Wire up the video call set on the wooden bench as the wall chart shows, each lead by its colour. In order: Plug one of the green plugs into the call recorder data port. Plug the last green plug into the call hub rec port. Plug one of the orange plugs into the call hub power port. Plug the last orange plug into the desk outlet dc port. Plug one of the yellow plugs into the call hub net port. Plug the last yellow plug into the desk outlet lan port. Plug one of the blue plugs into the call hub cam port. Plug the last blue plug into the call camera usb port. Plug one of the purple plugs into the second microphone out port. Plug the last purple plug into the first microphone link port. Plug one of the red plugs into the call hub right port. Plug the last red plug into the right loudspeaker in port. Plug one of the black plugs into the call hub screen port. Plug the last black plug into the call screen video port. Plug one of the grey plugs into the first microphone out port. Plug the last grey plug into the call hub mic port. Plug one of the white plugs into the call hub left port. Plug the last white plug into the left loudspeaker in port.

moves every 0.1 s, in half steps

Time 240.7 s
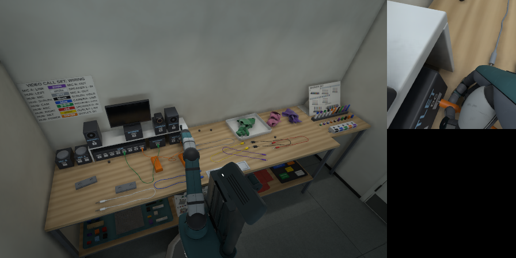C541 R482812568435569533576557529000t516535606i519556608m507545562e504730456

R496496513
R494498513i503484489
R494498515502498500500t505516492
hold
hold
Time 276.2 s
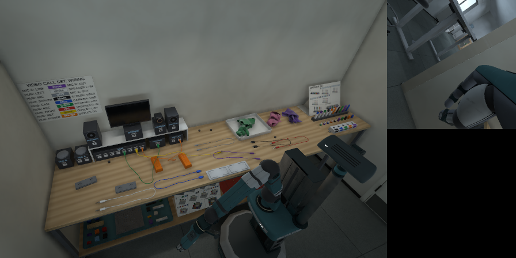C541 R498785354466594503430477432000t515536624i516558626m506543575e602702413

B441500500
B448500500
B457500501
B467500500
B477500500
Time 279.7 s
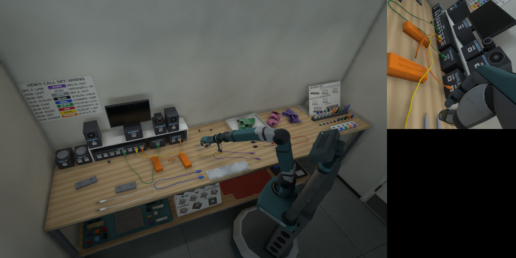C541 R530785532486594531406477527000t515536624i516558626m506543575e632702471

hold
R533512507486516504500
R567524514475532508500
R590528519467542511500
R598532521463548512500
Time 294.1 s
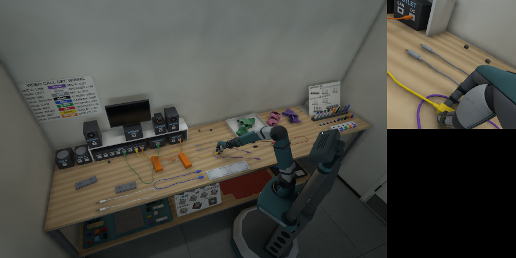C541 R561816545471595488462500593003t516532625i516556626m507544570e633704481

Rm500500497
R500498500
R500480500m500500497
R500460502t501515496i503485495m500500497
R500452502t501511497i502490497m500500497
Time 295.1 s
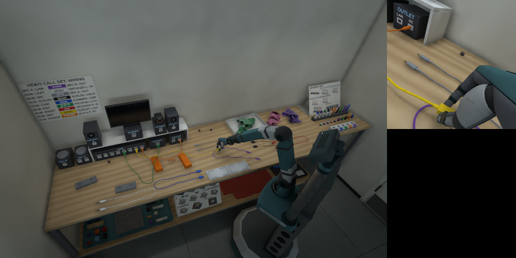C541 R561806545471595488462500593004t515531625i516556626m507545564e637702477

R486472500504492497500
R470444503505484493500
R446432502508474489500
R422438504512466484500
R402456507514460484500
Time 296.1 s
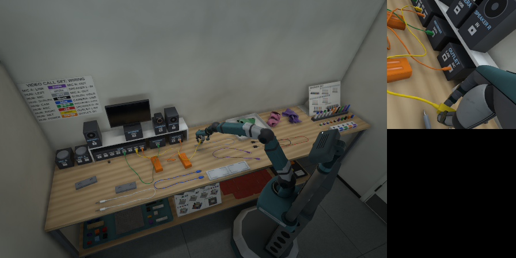C541 R519791548499600501418499557004t516532625i517557626m507545563e617714485

R401518503515468490500t502517494i503483493
R417530502511474492500t502519494i502481492
R436552504510482497500
R453572507506488497500
R475574510504494499500t503518494
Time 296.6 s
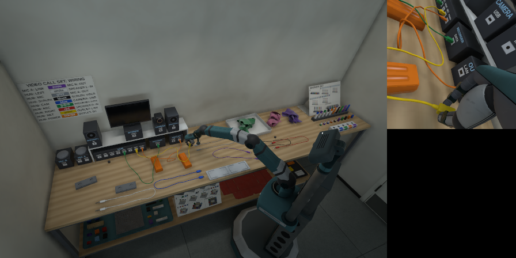C541 R501803550505599510408501540003t515532624i518556626m507545563e601731491

R496564511t503516495i500484493
R506544511500502502500t503514496i500485494
R506530511t503509498i500491497
R506526513500502500500
R508522515
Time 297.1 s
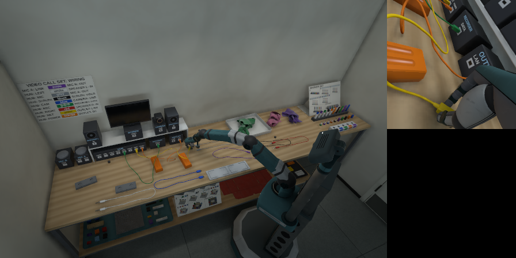C541 R502814554505599510409500541004t517532625i516557626m507545563e599736493

R506518513506496499500
R503514510512488498500
R503508504519476495500
R500504500525468492500
R500504498529464492500t500511497i502488496
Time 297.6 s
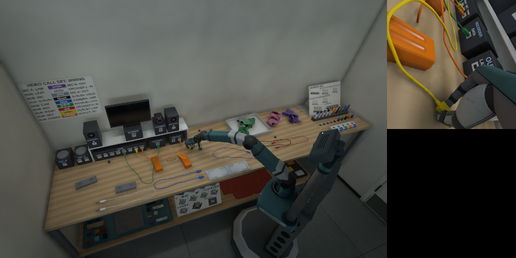C541 R503815555505596526403499523004t518532625i516557626m507545563e599736493

R500506500531464493500t499513496i502486495
R500506500532466495500t500515495i503485494
R500508500534466497500t500516495i503483494
R502508500536468499500t500518494i503482493
R502508500538470500500t501518494i503481492
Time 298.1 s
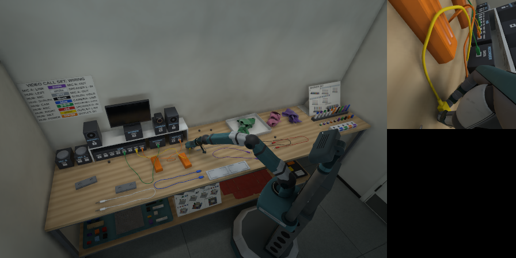C541 R503816556497585552400499496003t517532625i516557626m507545563e601732491

R502508500538472500500
R502508500538472498500
R502508502540472496500
R500508502539474492500
R500506502539474490500
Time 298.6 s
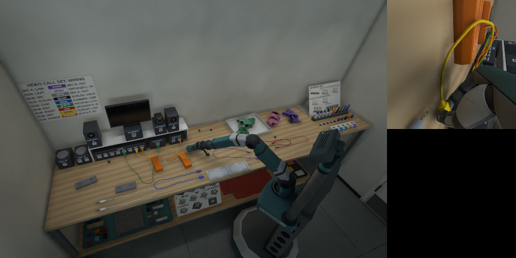C541 R502816557481560578405509470003t517532625i516556626m507545563e601730489

R503506504539476490500
R503506504537478492500
R502506502531482493500
R500506502519490495500
hold
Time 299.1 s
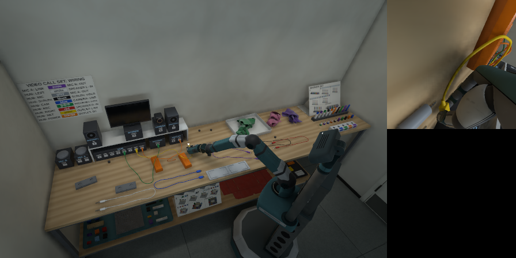C541 R502816558471539587412524460003t517532625i516556626m507545563e601730489

hold
hold
hold
Rt500519494
Rt500516495i503484494
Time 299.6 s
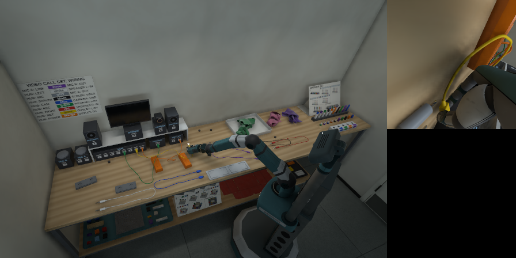C541 R502816558471539587412524460003t517532625i516556626m507545563e601730489

Rt499512497i502488496
Rt499509498i501490497
Rt499507498i501492497
Rt500506498i501493498m500500501
Rm500500503
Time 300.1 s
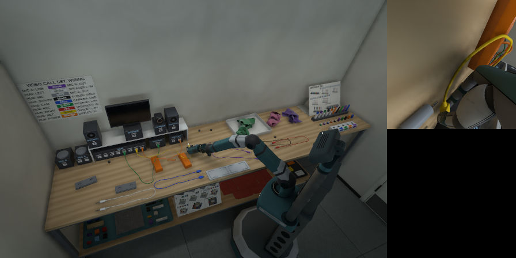C541 R502816558471540587412524460005t516531625i516557626m507545563e601731489

Rt500506499i501494499m500499504
Rt500505499m500499504
Ri501495498
Rt500505499m500500502
Rt500507498i501493497
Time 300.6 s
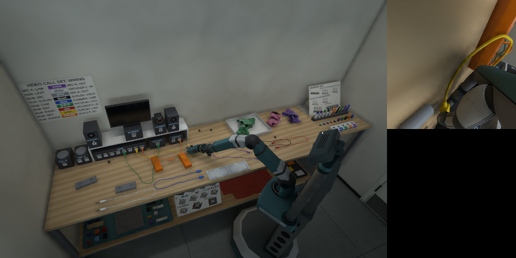C541 R502816558471540587412524460004t515531625i516557626m507544568e601731489

Rt501509498i502491497m499500500
Rt501510497m500500498
Ri501491497m500500497
R500494500m500500497
R500476500t501509498m500501498
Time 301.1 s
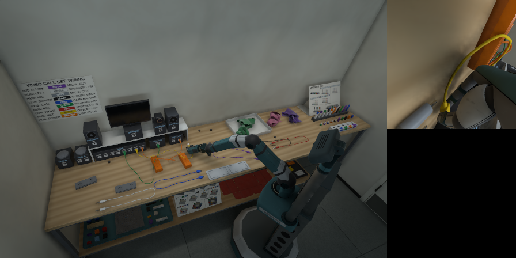C541 R502815558471540587412524460004t515532625i516557626m506544565e601730489

R500458500m500501498
R500452500
R500460500
R500478500
hold
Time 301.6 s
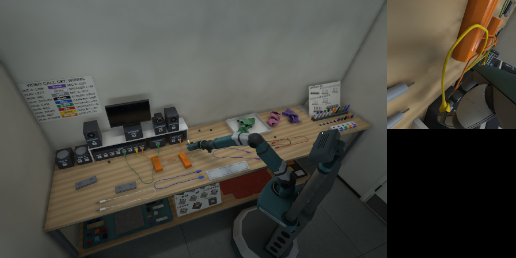C541 R502806558471540587412524460004t515531625i516557626m507545564e604726487

hold
R494470499496502503500
R481444495493502505500
R457434484485504508500t502511497i502489497m500500499
R436450477477506512500t501510497i501490497
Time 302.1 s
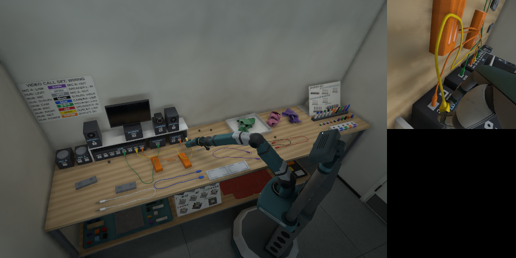C541 R496796556471545585410517461004t516531625i516557626m507545563e605724486

R427472475476506514500
R429494474480506513500i502490497
R433520474481504511500t501511497i502489496
R436538479483504509500
R446554494489504508500t502512497i502488496
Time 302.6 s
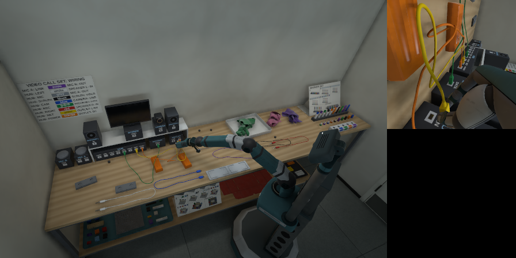C541 R478800550471557576407501463004t516531625i516556626m507545563e595735486

R458560515493504505500t501511497i501490496
R471548533496504503500t502513497i502488496
R478528540500504502500t502514496i502486495
R490512526t502516495i503485494
R497504509t502517494i503483493
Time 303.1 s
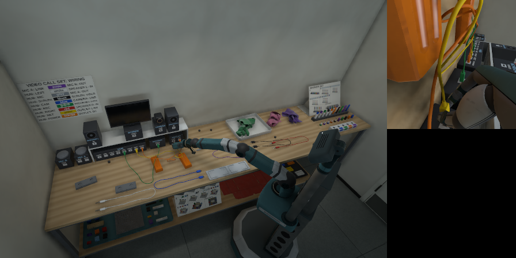C541 R472809557472558576406499466004t516532625i516556626m507545563e589751490

Rt502516495i503485494
Rt501510497i501490496m500500499
Ri501491497
R500500502
R499498506498502502500
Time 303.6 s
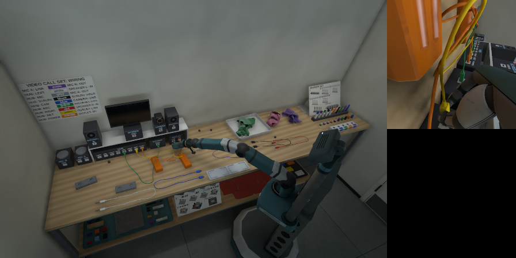C541 R472808557472558576406498466004t516532625i516557626m507545562e589751490

R497498509497504505500
R497498509
R497500509498502502500
R497500509
R497498509
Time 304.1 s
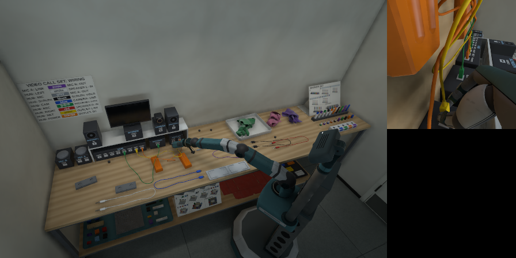C541 R471808560472559576405496469004t516532625i516557626m507545562e589753491

R499498508
R499500506
R497500509i501488496m500500501
R497498509500500500500t501512497i502487496
R499498508t500514496i502485494
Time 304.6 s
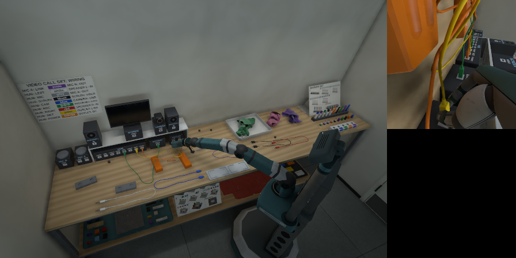C541 R471808560472559576405496469004t518533624i516557626m507545563e588755492

R500498510t500515496i503483494
Rt499516495i503481493
R501500508t499517494i504480492
R503500508
hold
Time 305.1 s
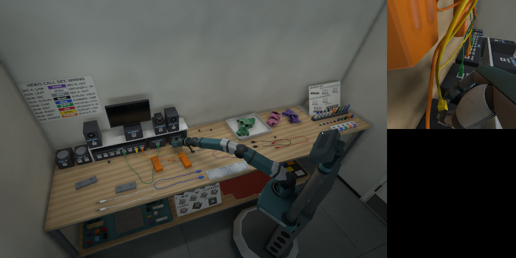C541 R471808561473559576405496469003t518533624i525556627m507545563e588755492

R499500504i495480491m500500499
R496500501t504515496i493483493
R493500497t506518495i494483492
Rt509519494
hold
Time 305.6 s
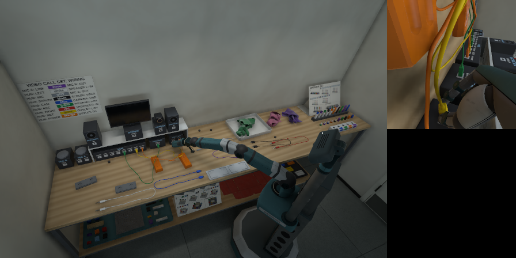C541 R471808561473559576405496469002t514531625i525552626m507545562e588756492

Rt509520494i495483492
hold
hold
R503500506t506521493i503486494
R505500505
